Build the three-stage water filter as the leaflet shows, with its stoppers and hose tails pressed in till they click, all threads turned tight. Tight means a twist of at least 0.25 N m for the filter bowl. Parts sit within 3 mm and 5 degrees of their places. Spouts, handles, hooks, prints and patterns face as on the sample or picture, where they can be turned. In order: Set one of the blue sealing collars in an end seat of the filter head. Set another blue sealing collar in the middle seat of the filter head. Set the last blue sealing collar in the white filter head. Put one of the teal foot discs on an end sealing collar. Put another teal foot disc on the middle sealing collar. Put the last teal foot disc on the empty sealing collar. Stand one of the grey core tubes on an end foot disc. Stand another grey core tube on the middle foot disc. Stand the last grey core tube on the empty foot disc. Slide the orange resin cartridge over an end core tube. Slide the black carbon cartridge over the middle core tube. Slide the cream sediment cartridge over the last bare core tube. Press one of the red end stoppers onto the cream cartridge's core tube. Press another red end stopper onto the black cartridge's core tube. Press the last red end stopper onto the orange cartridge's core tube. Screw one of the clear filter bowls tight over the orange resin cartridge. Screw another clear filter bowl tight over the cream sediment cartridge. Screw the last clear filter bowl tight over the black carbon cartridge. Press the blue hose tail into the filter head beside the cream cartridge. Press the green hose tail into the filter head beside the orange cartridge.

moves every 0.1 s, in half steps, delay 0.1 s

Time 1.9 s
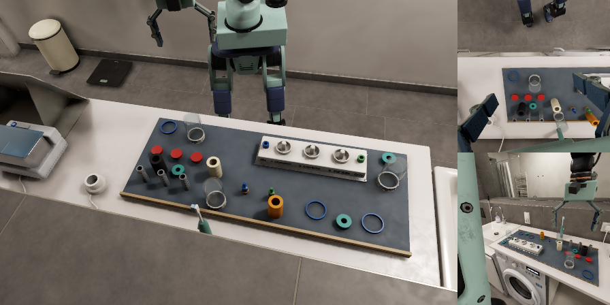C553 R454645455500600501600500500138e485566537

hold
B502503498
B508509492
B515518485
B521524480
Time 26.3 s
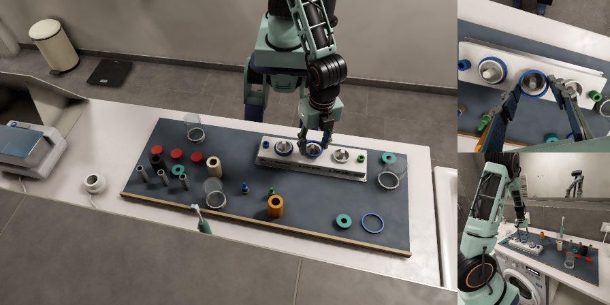C553 R542703403500600500596500527057e517579468

R498512501
R500516500
R500520500
R500522500
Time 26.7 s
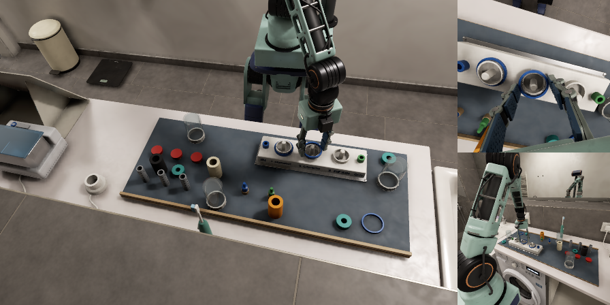C553 R542706403500600500596500527057e517581466

R500516500
hold
hold
R500502500500500500510
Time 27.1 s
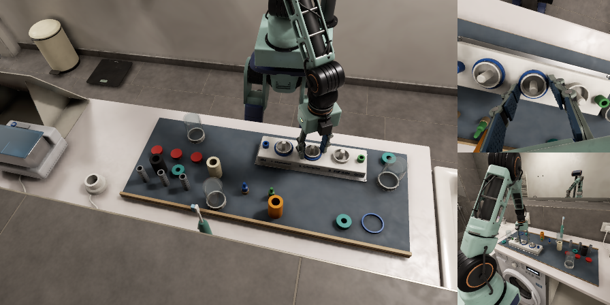C553 R542708403500600500596500527057e517581465

hold
R500502500
hold
R500488500
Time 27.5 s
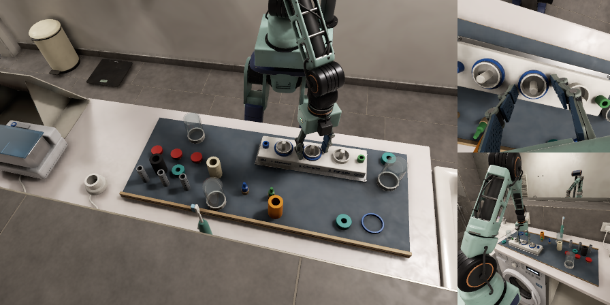C553 R542708403500600500596500527068e517581465

R500470500
R505454490500498500505
R517444474500494500500
R532454453501492502500
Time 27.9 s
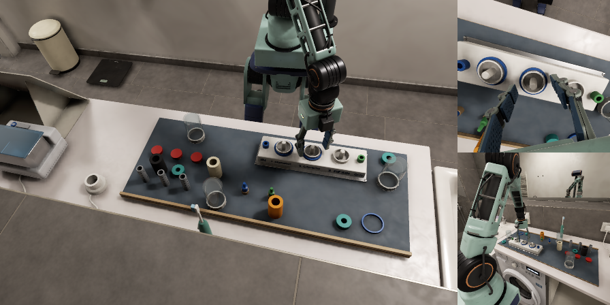C553 R543701402500600500596500528073e518579468

R546476430501490502500
R555502417500490500500
R557518412499488498500
R555524413500488500500
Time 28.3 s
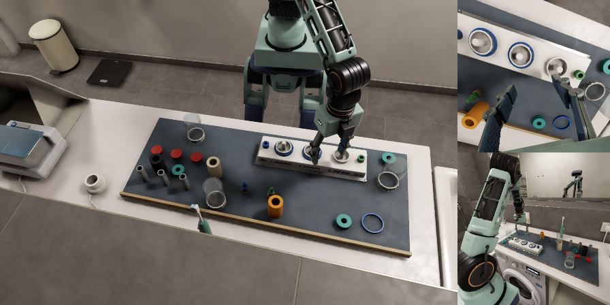C553 R551696388500600500594500534073e520585459

R554526415498488501500
R554526415498488501500
R554526415498488499500
R554528415498488499500
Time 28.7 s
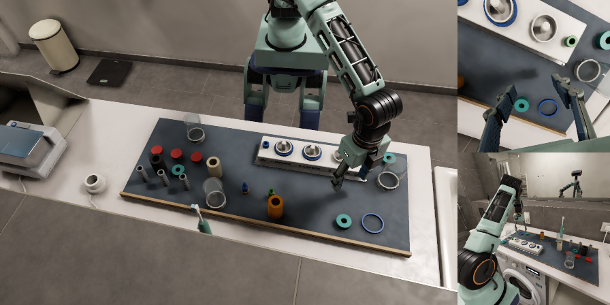C553 R564702369500600501591500543073e528601443

R553530418498490501500
R545532433496492501500
R532532453496494499500
R517522472
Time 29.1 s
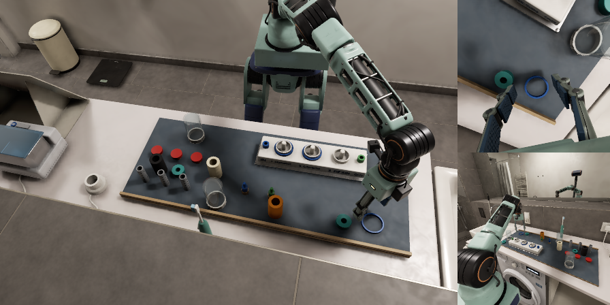C553 R575708352499600501587500549073e541623432

hold
hold
hold
R500500500500500500500
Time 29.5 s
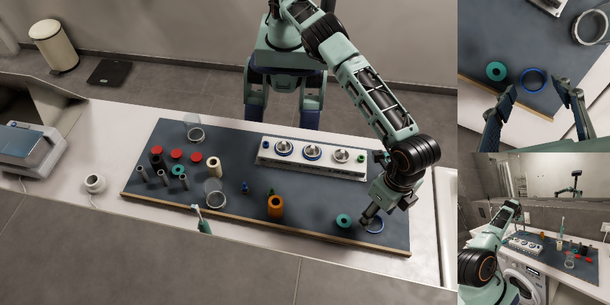C553 R577711349500600500586500550073e544629430

hold
hold
R499512498
R499524498
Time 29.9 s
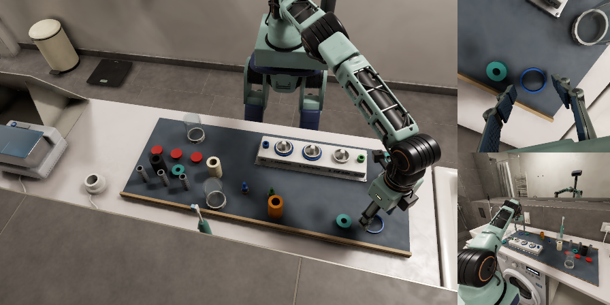C553 R577711349500600500586500550073e545630430

R499532498
R499528498500500500482
R500518500
R502508499
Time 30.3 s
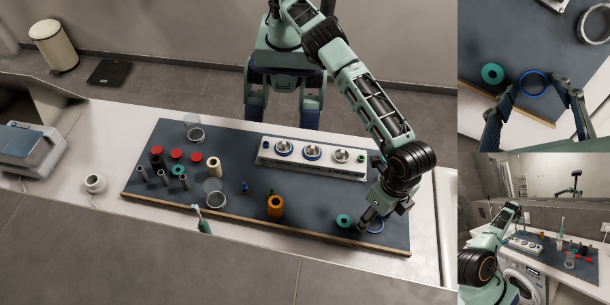C553 R577718349500600500586500550068e545633429

R500502500
R500502500500500500495
hold
hold
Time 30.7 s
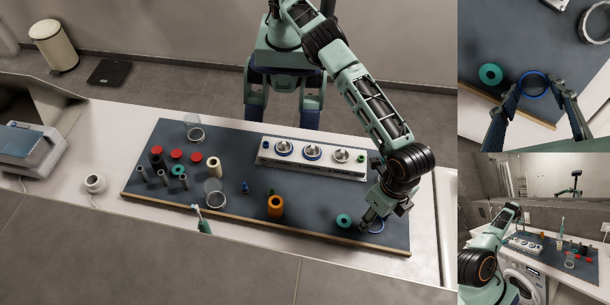C553 R577718349500600500586500550057e545633429

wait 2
R499482504
R496462514
R489446539e460422520
R480446566
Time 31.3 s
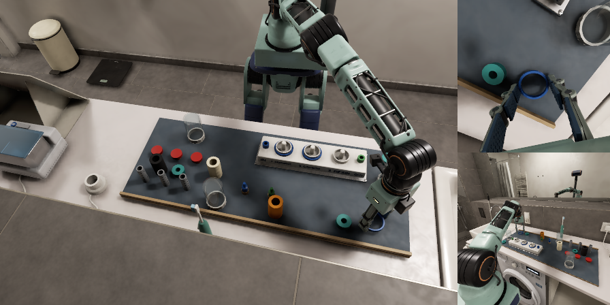C553 R576714350500600500586500550057e543629430

R475448585
R474456595
R473464600
R473466600
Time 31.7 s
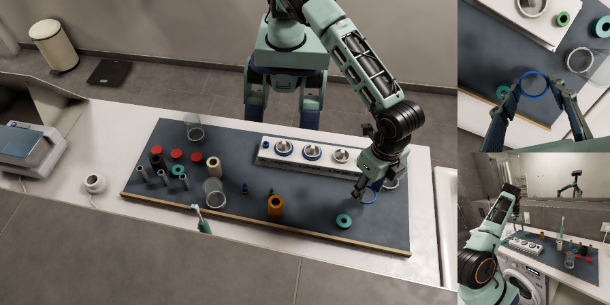C553 R571703367500600498586501551057e532605441

R473468598
R473472598
R475490585
R481510568e484472538
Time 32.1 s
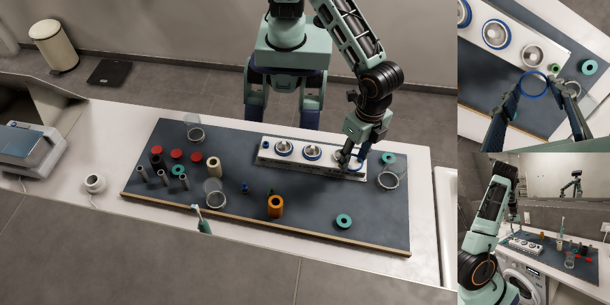C553 R565696391500600499586501550057e524584460

R490530538e490496509
R497540511e498510486
R502528499e500510485
hold
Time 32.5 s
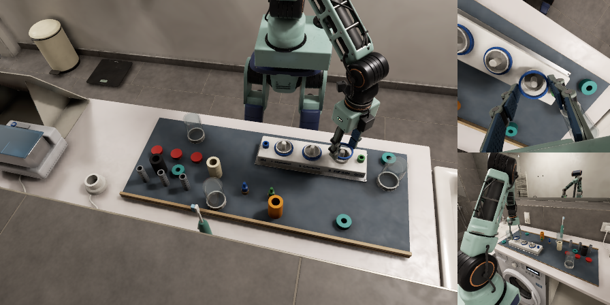C553 R563702398500600500586500551057e523584460

hold
hold
R498504501
R498506501
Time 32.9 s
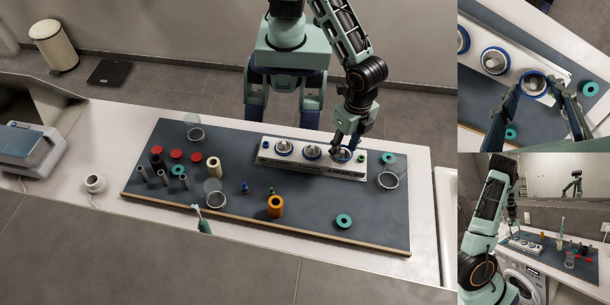C553 R563703398500600500586500551057e523584460

R498512501500502500500
R500516500
R500520500
R502526499
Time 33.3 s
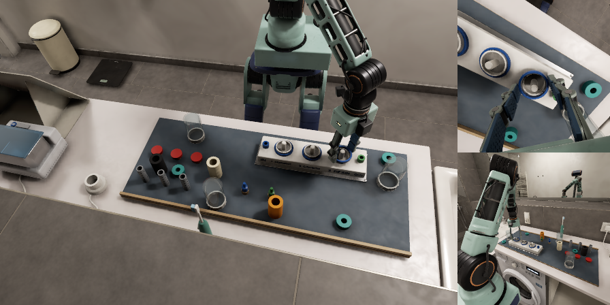C553 R562705398500600500587500550057e523585459

R502522499
hold
hold
E492500
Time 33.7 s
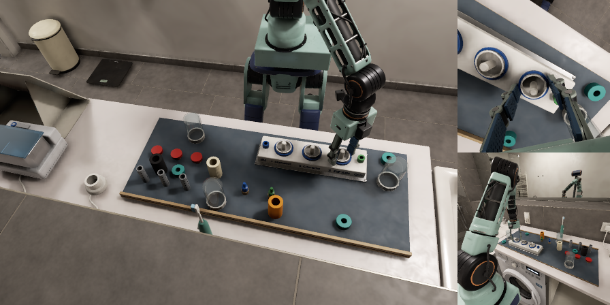C553 R563708398500600500587500550057e524586457

E470500
E445500
E430500
E437500
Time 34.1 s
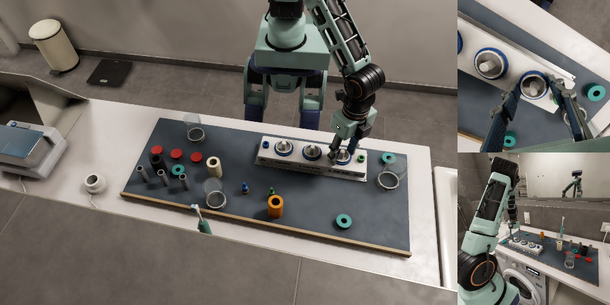C553 R563708398500600500587500550057e524586457

hold
hold
hold
hold
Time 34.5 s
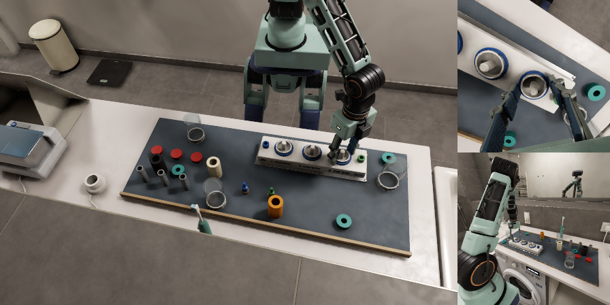C553 R563708398500600500587500550057e524586457

hold
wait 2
R500500500500500500510
hold
hold
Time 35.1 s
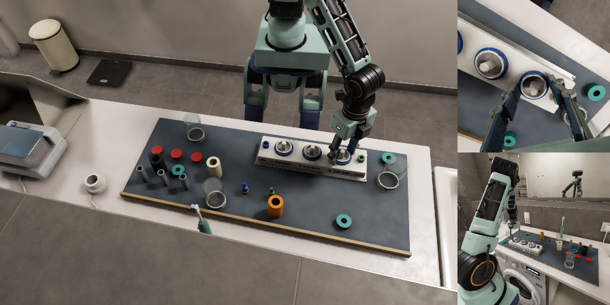C553 R563708398500600500587500550058e524586457

hold
R500494500
R500478500
R506458501500500500487
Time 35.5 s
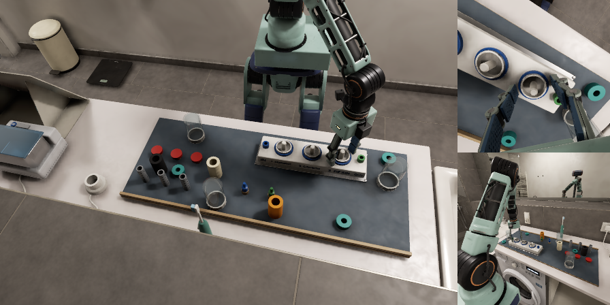C553 R563707398500600500587500550067e523585458

R521444502
R546448502500502500500
R573472503500504500500
R590498503500506500500
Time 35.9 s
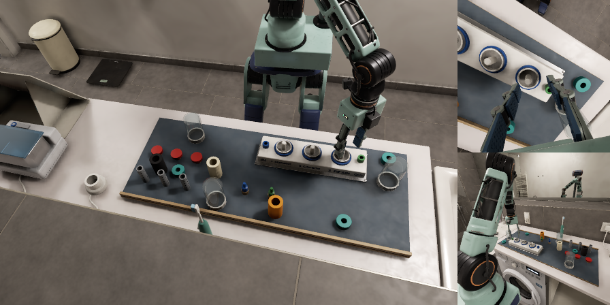C553 R567697398500600500587500549054e525583462

R597518503500506500500
R596528504500506500500
R591536505500506500500
R576542503
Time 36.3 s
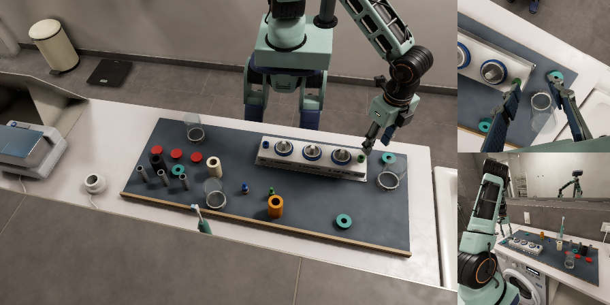C553 R590701399499600500589500545054e540589454

R550540502499502498500e526530474
R524530500
R507514500
hold
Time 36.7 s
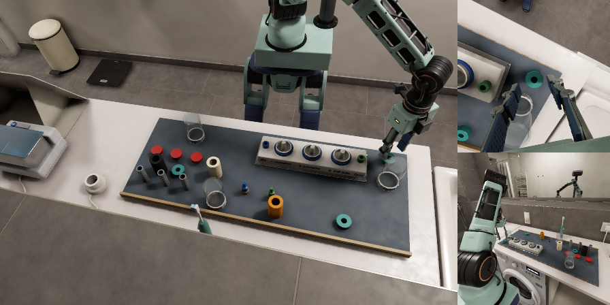C553 R600708399499600500590500543054e544594450

hold
hold
hold
R500512500
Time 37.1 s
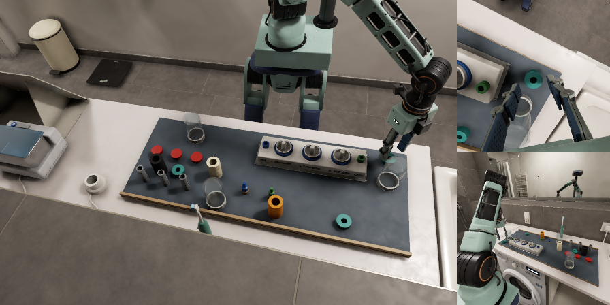C553 R600708400500600500590500543054e544594451

R500524500
R500530500
R497528500500500500481
R497520500
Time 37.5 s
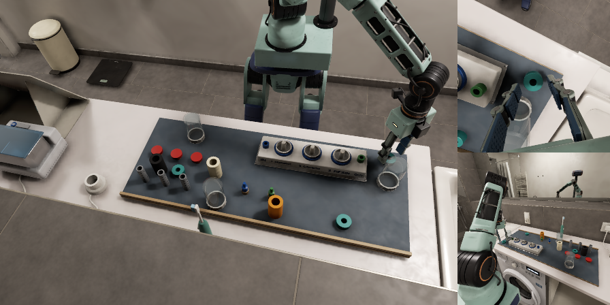C553 R600713400500600500590500543054e544596449

R500508500
hold
hold
R500486500
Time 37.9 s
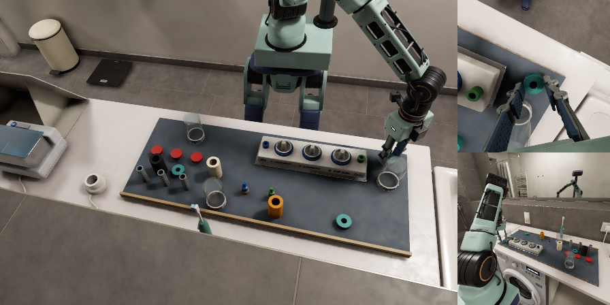C553 R599715399500600500590500543039e545596448

R497466500500500500494
R483442500
R466428500
R443432499
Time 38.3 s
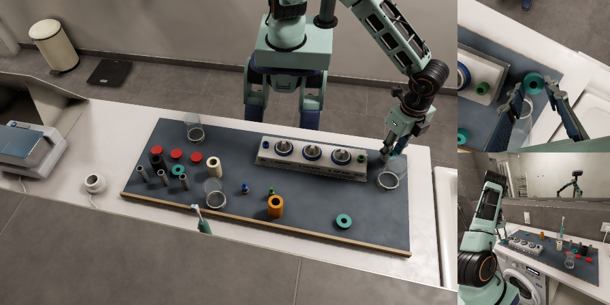C553 R597706399500600499590500543039e541590453

R426446496503502500500
R415464494
R412476496
R410484497
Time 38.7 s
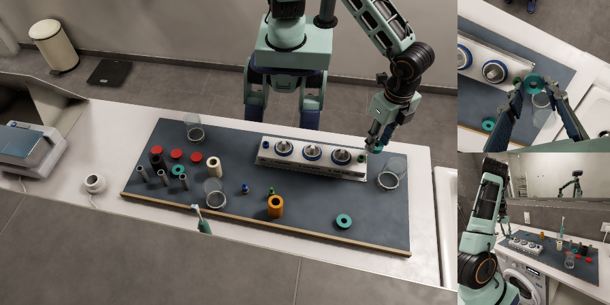C553 R583696399500600500591500542039e533585459

R414490496
R436500496e469492512
R459510497e478500503
R480510499e490502500
